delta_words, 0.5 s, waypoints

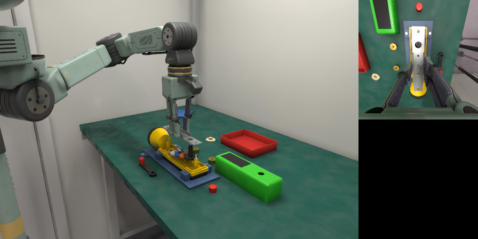R 0 256 698, 0 100 0, -85 0 -53, 25. Base. Camera 376, 0 31 95, 100 2 0

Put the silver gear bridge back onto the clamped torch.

R right 1 down 23 away 1 close 9 B500500500
